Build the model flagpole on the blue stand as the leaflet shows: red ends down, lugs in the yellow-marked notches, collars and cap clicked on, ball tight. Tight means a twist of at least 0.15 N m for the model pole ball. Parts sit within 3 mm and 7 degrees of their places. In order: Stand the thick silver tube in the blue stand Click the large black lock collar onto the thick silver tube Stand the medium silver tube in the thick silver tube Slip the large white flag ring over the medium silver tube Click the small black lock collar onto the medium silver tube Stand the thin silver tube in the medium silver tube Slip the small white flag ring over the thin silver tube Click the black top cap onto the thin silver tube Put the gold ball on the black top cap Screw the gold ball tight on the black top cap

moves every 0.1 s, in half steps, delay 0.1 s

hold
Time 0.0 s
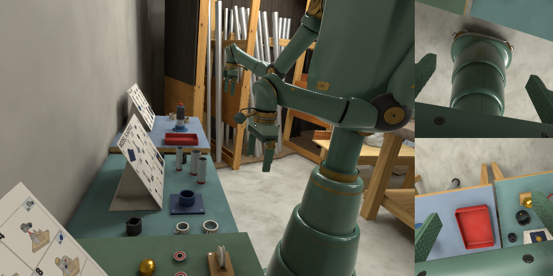C519 R535553597500600500521500402110e582516545 L545577421500600499480501598110e613527397

Le496500490
Le489498473
Le486496465
hold
hold
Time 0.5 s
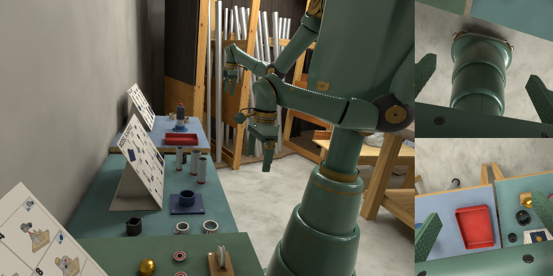C519 R535553597500600500521500402110e582516545 L545577421499600499480501598110e612526392

hold
hold
B502497498
B507490495
B513481491
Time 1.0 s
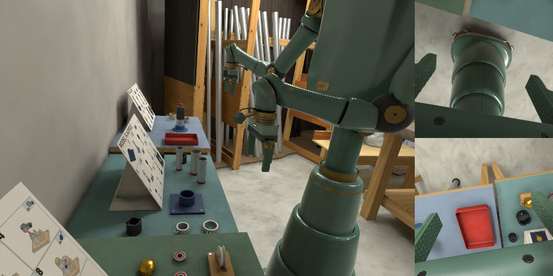C519 R535553598500600501520501402110e582516546 L544577422499600500480500598110e611526392

B519472486
R496504506 L496500506 B524465483
B527460481
B529456479
B528457479
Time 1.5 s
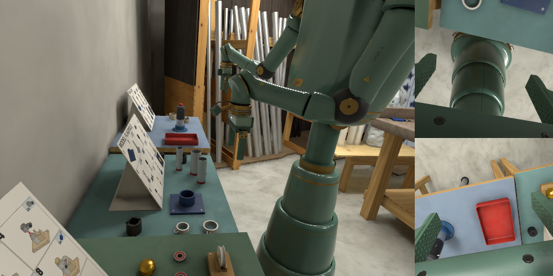C519 R529553615500600501515500401110e574516561 L529577439500600500485500599110e594526406

B527459480
B525463481
B521469485
B515477489
B509486493
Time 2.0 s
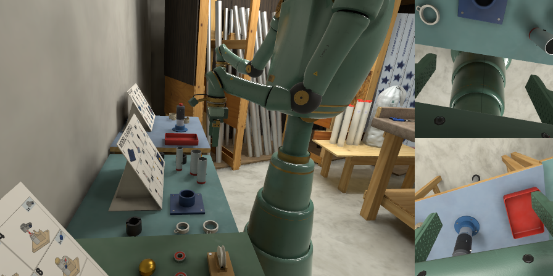C519 R523553641501600500508500400110e564516582 L510577465500600499492501600110e574526426

hold
hold
hold
hold
hold
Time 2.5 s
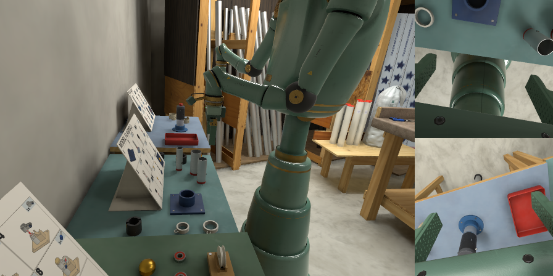C519 R523553643500600500507500400110e563516586 L509577468499600499493500600110e571526430

hold
hold
hold
hold
hold
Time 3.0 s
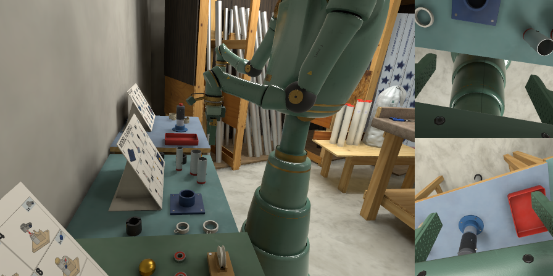C519 R523553643500600500507500400110e563516586 L509577468500600499493501600110e571526430

L499486488
L497470472
L496452452
L495436436
L493422424
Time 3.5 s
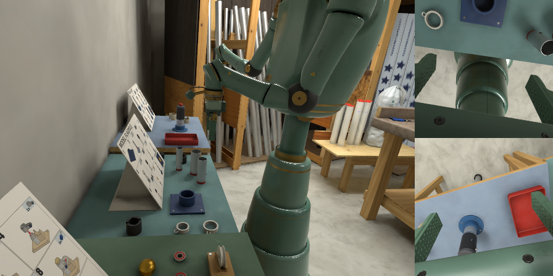C519 R523553644500600500507500400110e563516586 L508569460499600500493500600110e572527428

L492418420e498500510
L489428429e469488439
L491440442e444472369
L495448444e441454351
L495444438e444434355
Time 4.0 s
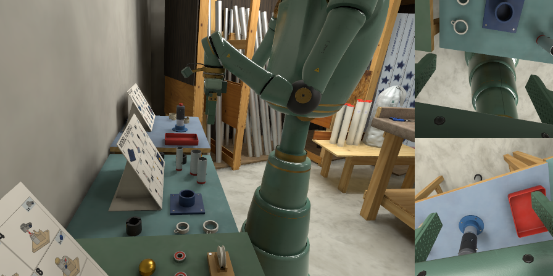C519 R523553644500600500507500400110e563516586 L506550443498600499493501600110e568525416

L493426426e445406347
L494414418e453386352
L492408412e466374368
L492410412502500496500e485378393
L492408410
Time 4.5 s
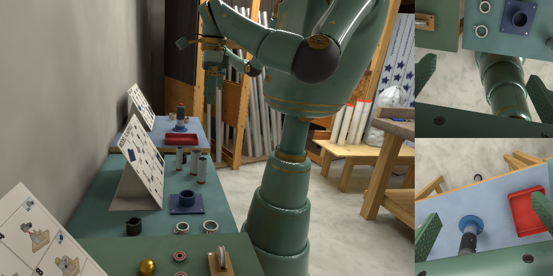C519 R523553644501600500507500400110e563516586 L504529422499600499493501600110e555500379

L492410412
L490408413e515410445
L490412415
L491422426
L495436438e515442475
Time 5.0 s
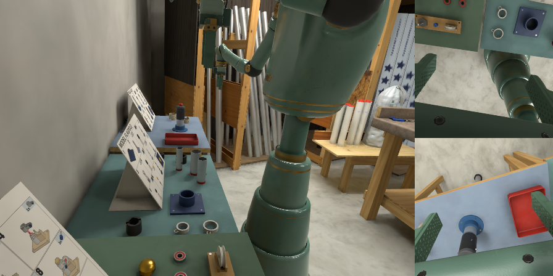C519 R523553644500600500507500400110e563516586 L502505399500600500493500600110e558475361

L496456458e509456484
L497474476
L500490490
hold
hold
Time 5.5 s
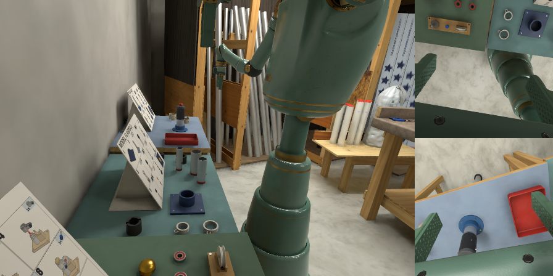C519 R523553644500600500507500400110e563516586 L501497391500600500493500600110e560466357

L500500500
hold
R502500500502498498500
R506500498502498494500
R508500496504496490500
R510498494509494486500e504504496
R514498493511492482500e506506494
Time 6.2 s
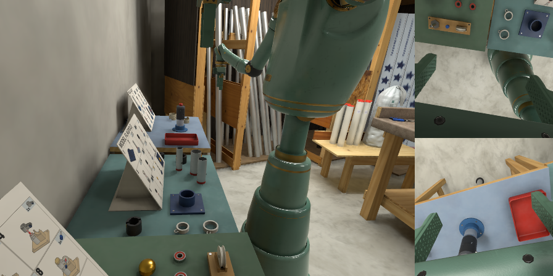C519 R524553643504600502509502400110e564516586 L501497391500600500493500600110e560466357

R516498493513490479500e508506496
R516496491515488475500e510506496
R517494489517486473500e512506495
R517492487521486471500e514508493
R517490483526482467500e518508493
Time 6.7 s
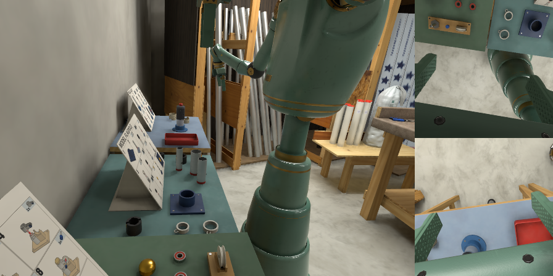C519 R528552641524596517520512403110e566518584 L501497391500600500493500600110e560466357

R515486485528480467500e518510493
R514476493532474463500e518508493
R514462505538466458500
R513440521544460448500
R509410528551454436500
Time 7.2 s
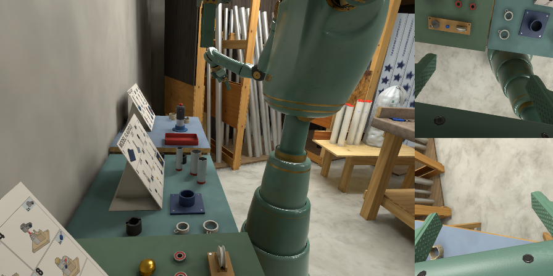C519 R532546639545574550548527416110e572520582 L501497391500600500493500600110e560466357

R499380526555452424500
R484354509560456413500e516504499
R469338483566464405500e516502501
R452326446573474399500e516502499
R442332403579486399500e518502499
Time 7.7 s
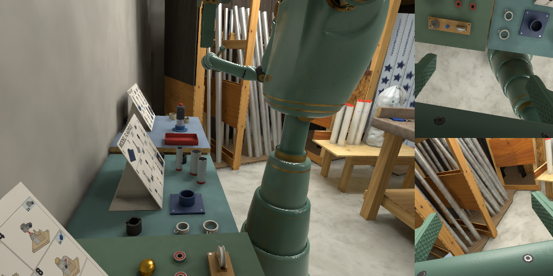C519 R529513641544501590590507456110e576522581 L501497391500600500493500600110e560466357

R436342357587498402500e520502499
R438366315592512410500e520502499
R446396279598524420500e520502501
R459430250605534435500e520502503
R478464229610538457500e514500505
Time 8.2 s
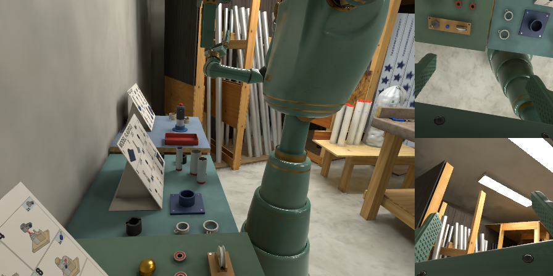C519 R513475599507416554574468441110e581522580 L501497391500600500493500600110e560466357

R497484214613526487500e490494510
R511484220609490517500e443484519
R516474275593450530500e401470530
R520474327583430528500e382456535
R520484369579432522500e384444535
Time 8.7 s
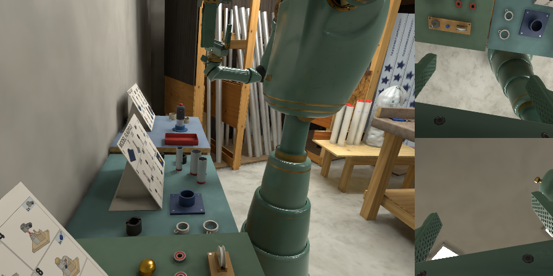C519 R512468529509407465569531434110e571520582 L501497391500600500493500600110e560466357

R523500389583442518500e392434533
R520516407587454516500
R514532423588466512500
R513550437588472512500
R523568445589474514500
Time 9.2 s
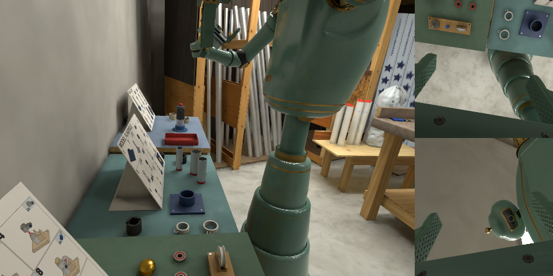C519 R518470500548454426577563511110e544504589 L501497391500600500493500600110e560466357

R530584453593478516500
R531598469593482518500
R522602491589488522500e448422498
R506600510585496524500e454420498
R489594528581504528500e462424498
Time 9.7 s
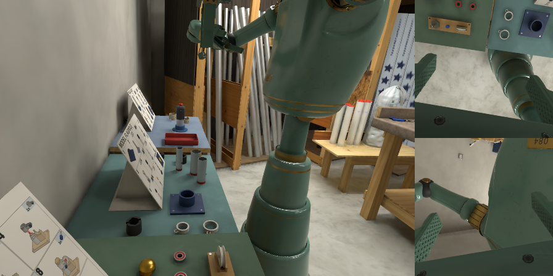C519 R525494490565526429562537570110e528485590 L501497391500600500493500600110e560466357

R474584539575508529500e468428497
R464570548567512531500e474430497
R453560556561516533500e480434497
R449548560554518535500e486438499
R447536560547518532500e490440500
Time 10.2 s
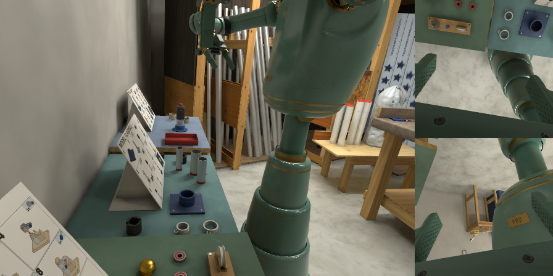C519 R518516501546579460564502577110e521466589 L501497391500600500493500600110e560466357

R445526558541518532500e492446498
R448516554535518530500e496454500
R452508550531516527500e496456498
R456502546525514525500e498464496
R464500538521512521500e500470500
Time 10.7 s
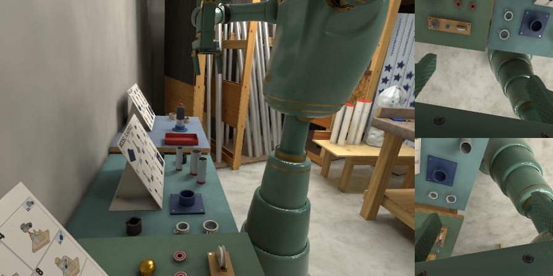C519 R504522516517598487576496564110e519453589 L501497391500600500493500600110e560466357

R470498533515512519500e502474502
R477498525511508515500e502480502
R483496517508506510500e500486498
R492498510
R498498504502500502500
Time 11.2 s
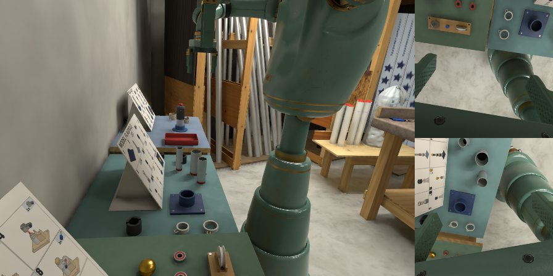C519 R496522524501600499583500556110e520447590 L501497391500600500493500600110e560466357

R500498502502500500500
hold
hold
hold
R502504500 L500502500
R502510500e500516502 L500508500e502498496
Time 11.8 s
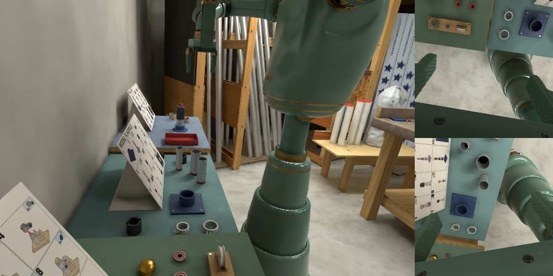C519 R495522524500600500583500556110e520446590 L501497391500600500493500600110e560466357

R500518500e500528502 L502516500e502500494
R500524500e500536504 L502524500e502508494
R500530500e500542504 L500530502e502518496
R500538500e500548504 L500538500e502524496
R502546500e500554502 L502546500e502532496
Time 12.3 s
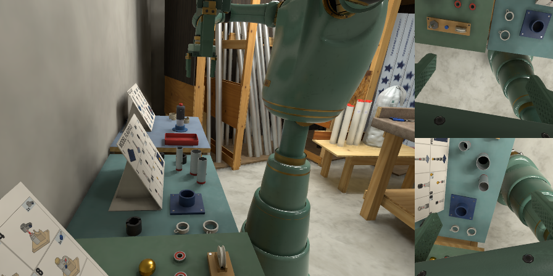C519 R495527524500600500583500556110e520454590 L501502391500600500493500600110e561468356

R500550500e500558502 L500552500e502538496
R500552500e498558502 L500552500e502540498
R502544500e498548502 L500542500e500534498
R502542500e498546502 L502540500e500536498
R500544500e498550502 L502544500e500540498
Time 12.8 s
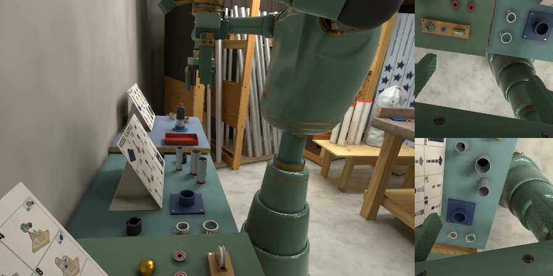C519 R496540524500600500583500556110e519468591 L501515391500600500493500600110e561477355

R500542500e498550502 L500542500e498538498
R500544500e498550502 L500544500e498538498
R502546500e498552502 L500546500e498540498
R502544500e498550502 L502544500e498540498
R500540500e498546502 L502540500e498538498
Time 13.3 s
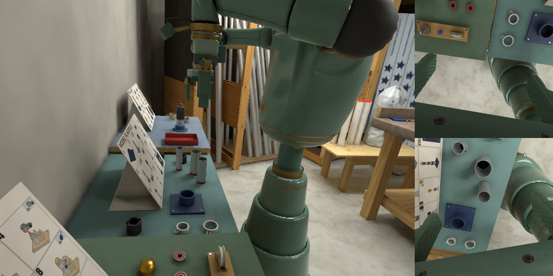C519 R496553524500600500583500556110e519482591 L501528391500600500493500600110e561488355

R500540500e496546502 L502540500e498538498
R502544500e496550502 L500544500e498540498
R500542500e496548502 L500542500e496540498
R500544500e496550502 L500542500e496540498
R500542500e496550504 L500542500e496540498
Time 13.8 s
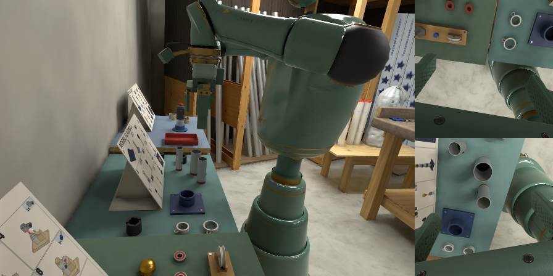C519 R496563524500600500583500556110e518495592 L501538391500600500493500600110e561499354

R502542500e496550504 L500542500e496542498
R502544500e496550504 L502544500e496544498
R500542500e494548502 L502542500e496540498
R500542500e494550502 L502542500e496540498
R500544500e494550502 L500544500e496540498
